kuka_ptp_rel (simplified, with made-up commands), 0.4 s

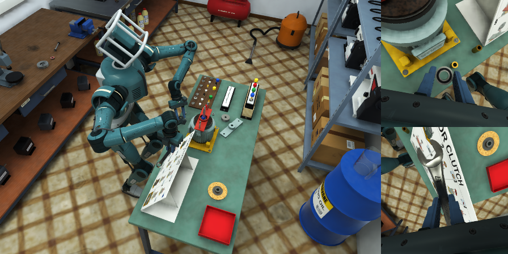R joints 128 64 -111 100 -72 100 -43, 430 -346 1101, 0 0 -100, 98 -20 0, 17. L joints 90 42 -113 135 -133 57 60, 353 60 883, 34 -36 -87, -73 -68 0, 34. Torso joints 384. Base. Camera 699 -1061 2150, -16 63 -76, 96 29 4

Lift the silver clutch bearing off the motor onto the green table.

R: PTP_REL {A1 -0.05, A2 0.04, A3 -0.02, A4 0.03, A5 -0.04, A6 -0.06, A7 -0.02}
R: GRIP(0.0)
L: PTP_REL {A1 -9.80, A2 -2.22, A3 -5.25, A4 -8.74, A5 -11.88, A6 -7.58, A7 -1.95}
L: GRIP(0.0)
